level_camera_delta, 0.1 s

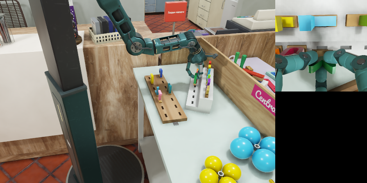R 328 582 1005, 13 99 -5, -74 7 -67, 14, tips 0 -15 151, 12 7 151, -16 9 152. Base. Camera 677, 0 56 83, 100 1 0

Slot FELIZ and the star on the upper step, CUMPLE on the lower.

R501501500500499499486t500502499i497499499m506496497 B500500500
